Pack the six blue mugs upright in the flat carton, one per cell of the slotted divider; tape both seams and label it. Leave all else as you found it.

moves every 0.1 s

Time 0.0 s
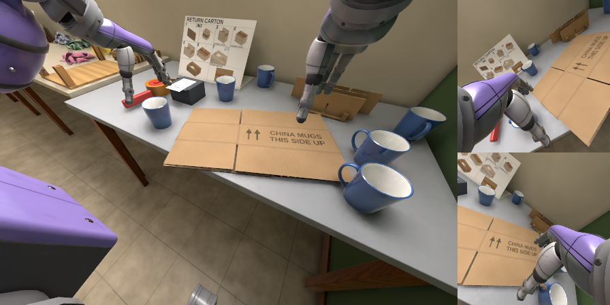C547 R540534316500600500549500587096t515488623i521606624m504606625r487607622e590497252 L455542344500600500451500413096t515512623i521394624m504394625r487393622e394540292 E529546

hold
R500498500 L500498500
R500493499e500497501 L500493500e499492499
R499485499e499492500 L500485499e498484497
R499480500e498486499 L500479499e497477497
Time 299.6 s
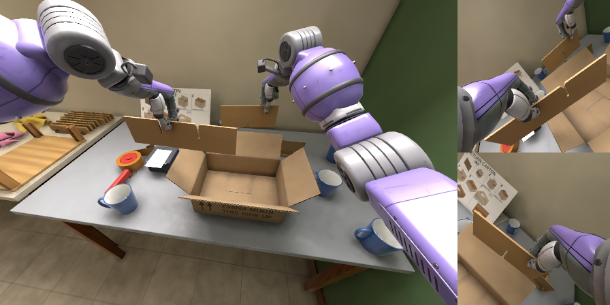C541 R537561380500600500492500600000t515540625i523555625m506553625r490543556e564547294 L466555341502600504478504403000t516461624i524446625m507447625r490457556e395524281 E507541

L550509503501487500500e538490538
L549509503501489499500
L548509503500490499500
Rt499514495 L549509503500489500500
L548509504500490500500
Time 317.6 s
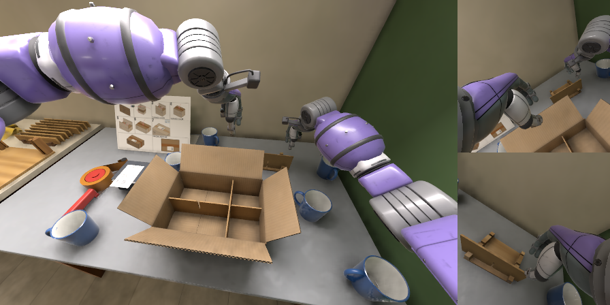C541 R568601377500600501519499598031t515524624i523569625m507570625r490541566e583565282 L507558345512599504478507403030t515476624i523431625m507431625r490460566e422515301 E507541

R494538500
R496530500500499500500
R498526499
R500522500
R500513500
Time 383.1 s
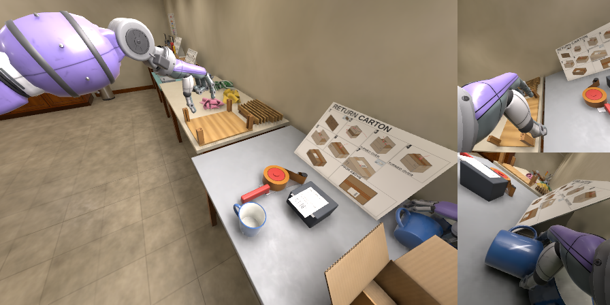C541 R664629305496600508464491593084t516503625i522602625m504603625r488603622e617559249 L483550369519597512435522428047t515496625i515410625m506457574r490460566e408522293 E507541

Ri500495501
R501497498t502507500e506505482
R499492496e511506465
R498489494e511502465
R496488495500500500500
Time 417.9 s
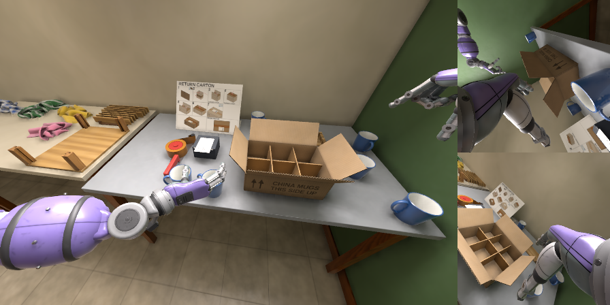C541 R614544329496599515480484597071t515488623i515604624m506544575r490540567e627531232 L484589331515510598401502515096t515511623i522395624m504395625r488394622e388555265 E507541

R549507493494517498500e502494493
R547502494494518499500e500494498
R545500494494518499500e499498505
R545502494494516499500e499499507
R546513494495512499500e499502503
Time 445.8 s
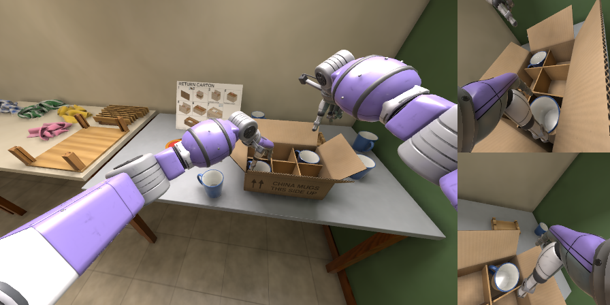C541 R593575377503600495582500557067t515491624i515603625m506544574r490540566e582533290 L536606359499600500419499441061t515505625i515403626m506455563r490457556e456564303 E507541

L500447500t500503499i500495498m500502507r500501506
L500447500t500503499i500496499m500501507r500501506
L500445500i500497499m500500506r500501505
L500450499t500502500r500501504
L500468500
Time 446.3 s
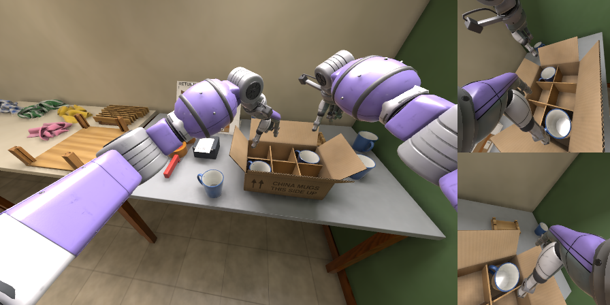C541 R593575377503600495582500557067t515491624i515603625m506544574r490540566e582533290 L536577359499600500419499441066t515509624i515399625m506457573r490460565e457551307 E507541

L500490500m500500501
Lm500500501
hold
hold
Re501493500
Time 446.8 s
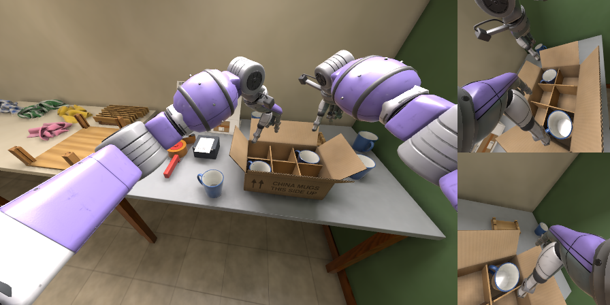C541 R593575377503600495582501557067t515491624i515603625m506544574r490540566e582533290 L536575359499600499419499441066t515509624i515400626m506457574r490460566e457550308 E507541

Re501487500
Re501485500
Re500485500
R500500500e498485501
Re497484500
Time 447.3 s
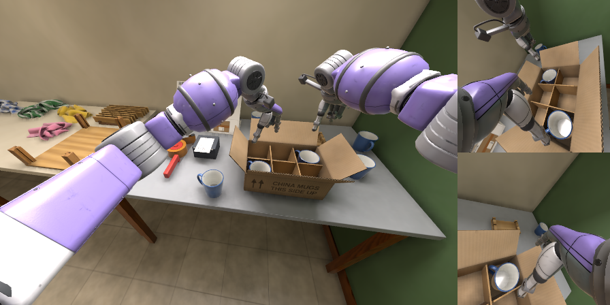C541 R593575377503600495582500557067t515491624i515603625m506544574r490540566e582526289 L536574359499600499419499441066t515509624i515400626m506457574r490460566e457550308 E507541

Re496485500
Re496487500
Re494486501
Re493486501
Re491485501
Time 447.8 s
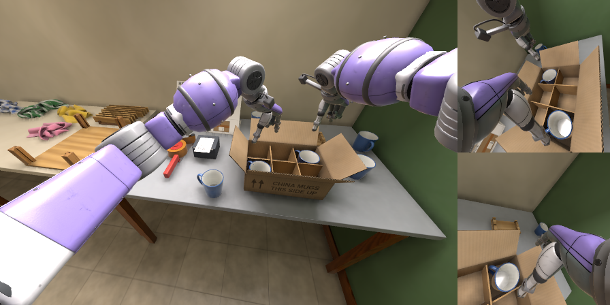C541 R593575377503600495582500557067t515491624i515603625m506544574r490540566e580518289 L536574359499600499419499441066t515509624i515400626m506457574r490460566e457550308 E507541

Re490487502
hold
hold
hold
hold
hold
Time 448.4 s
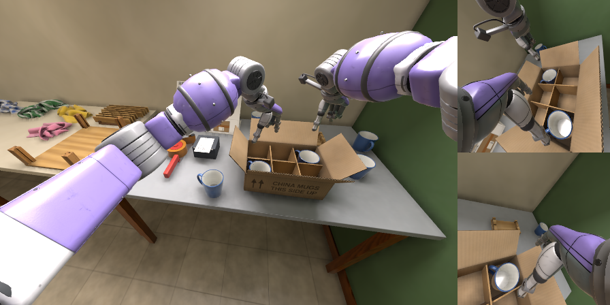C541 R593575377503600495582500557067t515491624i515603625m506544574r490540566e577515290 L536574359499600499419499441066t515509624i515400626m506457574r490460566e457550308 E507541

R492501497500499500500t500497499i500503499 L478497492501498498500e473504499
R483501495500497500500 L457494484502496496500
R478500494500496500500e505493496 L445493480502495495500
R479500494500496500500e507497496 L445493479502494495500
R481501494500497500500e508499497 L447493479502494496500
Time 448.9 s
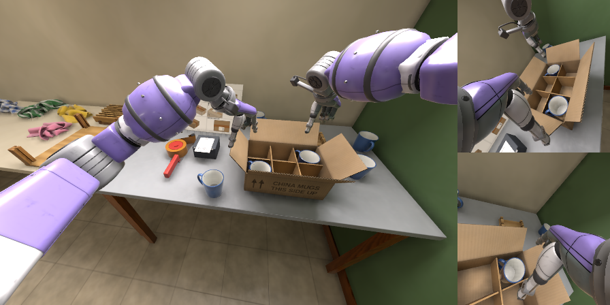C541 R584575374503600495579500561072t515488623i515606624m506544574r490540566e579512288 L513571350506600504424507435066t515509624i515400626m506457574r490460566e434555303 E508541

R481501494500497501500e507501498 L449493480502495496500
R480500494500496501500e507501498 L448492480502495495500
R479501494500496500500e505502499 L447493480502495495500
R479501495500497500500 L447493480501494496500
R480502494500497501500 L447493480501494496500e449489457
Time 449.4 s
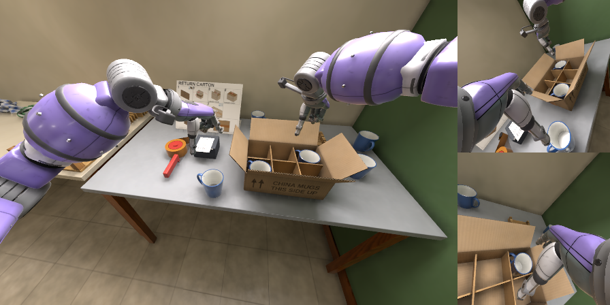C541 R573575371503600496575500566072t515488623i515606624m506544574r490540566e582512287 L485566340514599510433517428066t515509624i515400626m506457574r490460566e406556288 E507541

R480501494501496501500 L448493480502495495500
R480501494500496500500 L447493480502495495500
R480502494500496500500 L448494480502495496500
R480500495500497501500 L448493480502495496500
R480501495500497501500 L449493479502495495500
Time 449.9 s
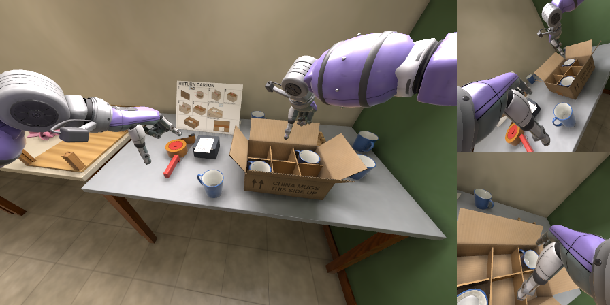C541 R562576368502600497570501571072t515488623i515606624m506544574r490540566e581511287 L458563330521596516441526423066t515509624i515400626m506457574r490460566e381541257 E507541

R480501494500496500500 L450492480502495495500e487422431
R480501494500496500500 L448492480502494496500e499437435
R480501494500497501500 L447492481503494495500e505464441
R479501494500496501500 L446493481503494495500e505487445
R480500495501496500500 L448493481502494495500
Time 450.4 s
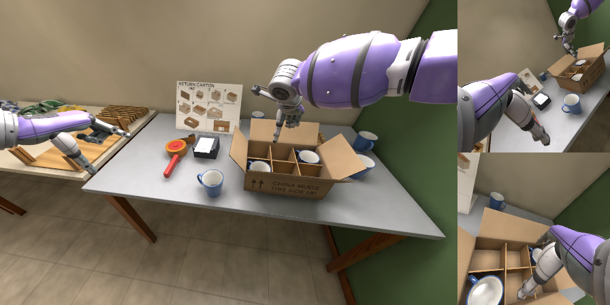C541 R551577365502600498565500576072t515488623i515606624m506544574r490540566e578510288 L430559320527593525453535419066t515509624i515400626m506457574r490460566e379514223 E507541

R480500495501497500500 L448493481502495495500
R480502494500497500500 L449494481502495496500
R480501494500496500500 L448493480502495496500
R478501494500496501500 L453493481502495496500
R467501491500493501500 L467496487501497497500
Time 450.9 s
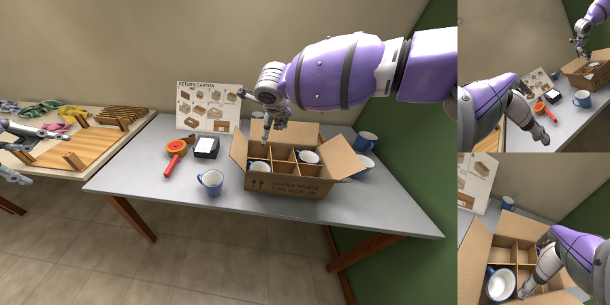C541 R540577362502600499560500580072t515488623i515606624m506544574r490540566e575509289 L404555310532589532464543417066t515509624i515400626m506457574r490460566e382522204 E507541

R456501488500490501500e484495503 L485499494
R449500486501489501500e479494504 L496500499
R448500485501489501500e477497505
R448503485500492501500e472500506
R447506485500494501500e468504507
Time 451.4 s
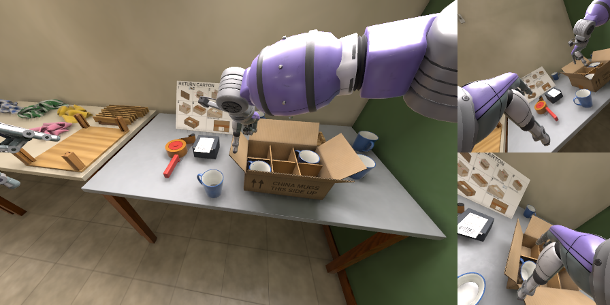C541 R512578354500600500544500590072t515488623i515606624m506544574r490540566e563507291 L402555309532589531464542417066t515509624i515400626m506457574r490460566e383523202 E507541

R447508486500496501500e464505506
R448511486500496500500e465512507
R452518487500497500500e470528508
R460526489e478539508
R478519494e487529505
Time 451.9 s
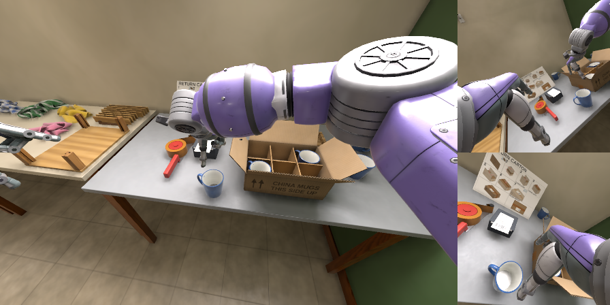C541 R488587348500600499540500592072t515488623i515606624m506544574r490540566e547518295 L402555309532589531464542417066t515509624i515400626m506457574r490460566e383523202 E507541

Re496509501
R500500500
hold
R500504500
R500520500500499500500e504523503
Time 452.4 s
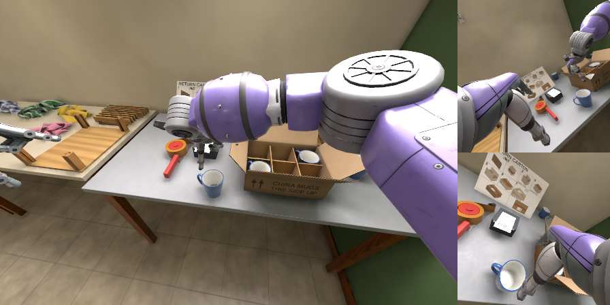C541 R487589348500600500540500592072t515488623i515606624m506544574r490540566e545521296 L402555309533589531464542417066t515509624i515400626m506457574r490460566e383523202 E507541

R500538500e507544503
R501546500500499501500e504553502
R500543500e503550498
R500537499e501542496
R500528500e499531495
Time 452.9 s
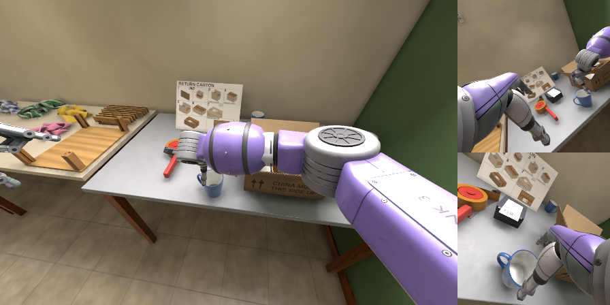C541 R488610347500600500539501592072t515488623i515606624m506544574r490540566e547545296 L402555309532589531464542417066t515509624i515400626m506457574r490460566e383523202 E507541

R500525500e498527494
R500523500e498525494
R500514500e499515496
hold
hold
hold
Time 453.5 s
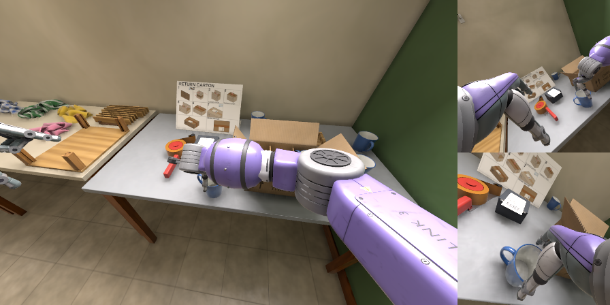C541 R488618348499600500539500592072t515488623i515606624m506544574r490540566e546554294 L402555309532589531464542417066t515509624i515400626m506457574r490460566e383523202 E507541

Rt500507502i500497501
Rt500513502i500492502
Rt500515501i500489501
Ri500487501
Rt500501501i500497501
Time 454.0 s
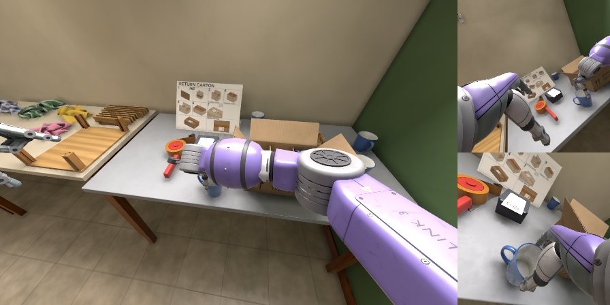C541 R488618348499600500539500592056t515499624i515596625m506544574r490540566e546554294 L402555309533589531464542417066t515509624i515400626m506457574r490460566e383523202 E507541

Rt500514502i500483503m500500498r500500498
Rt501531501i501469502m500500497r500500497
Rt502539498i502463499m500500497
Rt502539497i502463498m500500497r500500497
Rm500500497r500500497
Rm500500497
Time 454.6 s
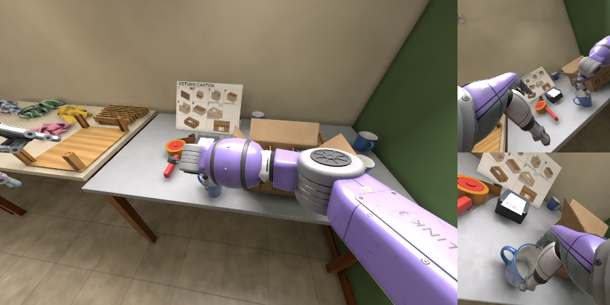C541 R488618348500600500539500592054t515500625i515594626m506544570r490540561e546554294 L402555309533589531464542417066t515509624i515400626m506457574r490460566e383523202 E507541

Rm500500497r500501497
hold
Rm500500497r500501497
hold
Rm500500497r500501498
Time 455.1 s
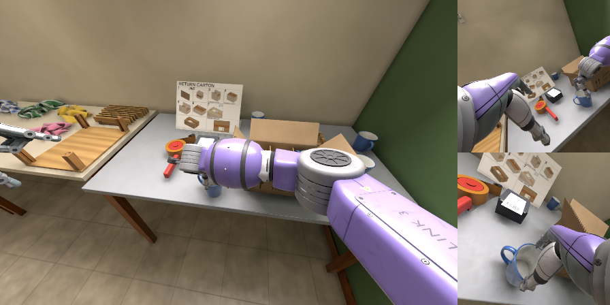C541 R488618348499600500539500592054t515500625i514594626m506544565r490542557e546554294 L402555309533589531464542417066t515509624i515400626m506457574r490460566e383523202 E507541

hold
R500498500
R500487500m500501499r500501499e503501500
R500472500e505497501
R501459500e505486504
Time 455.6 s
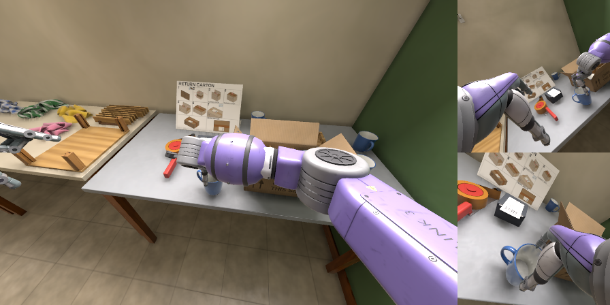C541 R488610347499600500539500592055t515500625i514594626m506545563r490543555e547554294 L402555309533589531464542417066t515509624i515400626m506457574r490460566e383523202 E507541

R501449500e504472507
R500446500e503467507
R499445500500499499500e502468505
R500447500500498499500e502466504
R500446500500497500500t500538497e504456502
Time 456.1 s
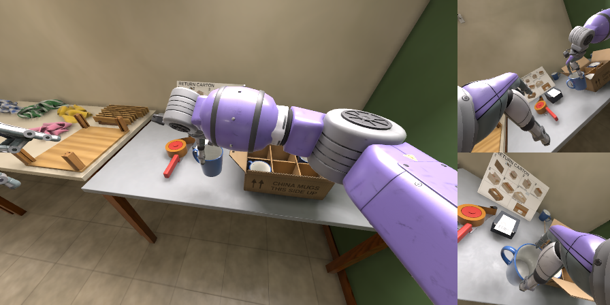C541 R488581347500600501537500593055t515500625i514594626m506545563r490543555e549537296 L402555309533589531464542417066t515509624i515400626m506457574r490460566e383523202 E507541

R502450500499497500500e504460500
R506452501500495500500e510468498
R516465501500489500500
R526475502500484500500
R536485502499483500500
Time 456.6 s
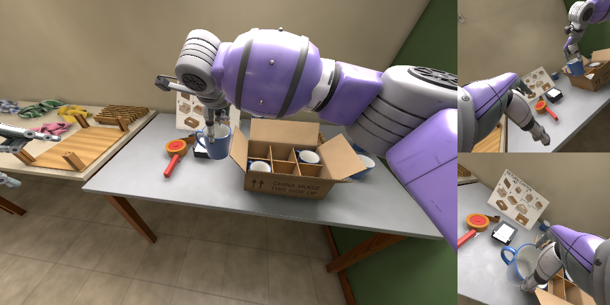C541 R496562348500600500519500598055t514500625i514594626m506545563r490543555e559524296 L402555309533589531464542417066t515509624i515400626m506457574r490460566e383523202 E507541

R542490502500485500500
R548496503500486500500
R552499503499487500500
R554500503499487501500
R552499503500488501500
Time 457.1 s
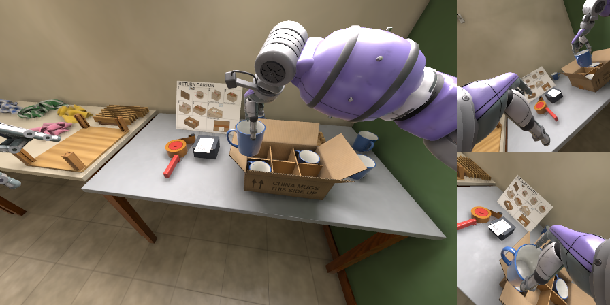C541 R522561349499600500493500600055t514500625i514594626m506545563r490543555e586527288 L402555309533589531464542417066t515509624i515400626m506457574r490460566e383523202 E507541

R553499503500488500500
R554499503500488500500
R553500503500488500500t503539497i503464498
R553500503500488500500e530503473
R552499503499489500500
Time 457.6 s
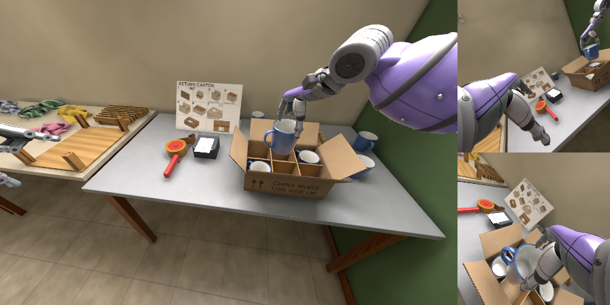C541 R548561351499600500473500596055t514500625i515594626m506545563r490543555e605531274 L402555309533589531464542417066t515509624i515400626m506457574r490460566e383523202 E507541

R553499503499489500500
R553500503500489500500
R552500503500489500500
R552504503500488500500
R549510503500487500500
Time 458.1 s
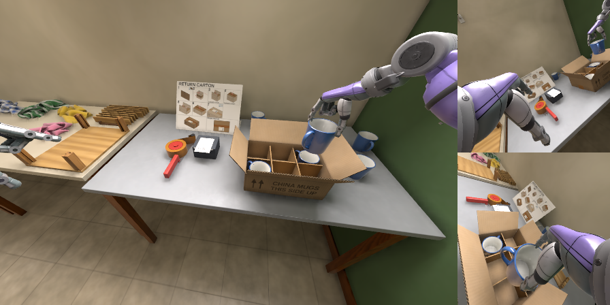C541 R579562352499600499451500587055t514500625i516594626m506545563r490543555e613534265 L402555309533589531464542417066t515509624i515400626m506457574r490460566e383523202 E507541

R540522502500488499500
R530533501500490499500e502511496
R517543501500494499500t504538497e502514496
R506546500e501517496
R500531500e500514497
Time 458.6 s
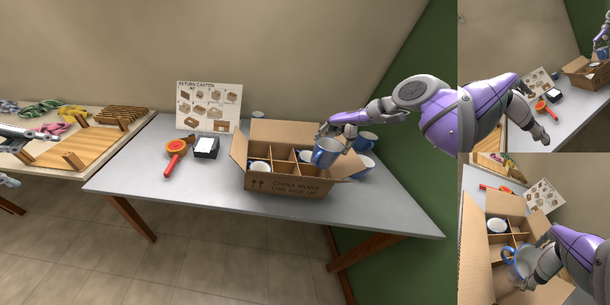C541 R590582353500600499441501581055t515500625i516594626m506545563r490543555e614541263 L402555309532589531464542417066t515509624i515400626m506457574r490460566e383523202 E507541

R499508500501500500500e501503498
hold
hold
R500499500
hold
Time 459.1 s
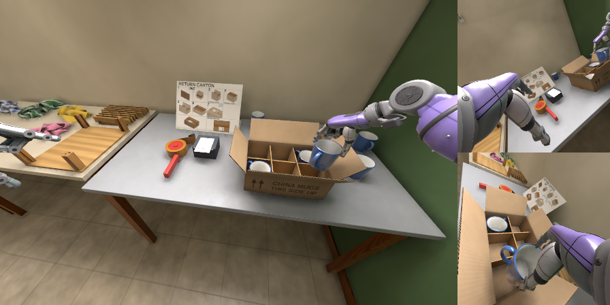C541 R590583353500600500441500581055t516500625i516594626m506545563r490543555e614542262 L402555309532589531464542417066t515509624i515400626m506457574r490460566e383523202 E507541

R500507500499499501500
R500521499497499504500
R500529499496499504500
R501527499
R500527499
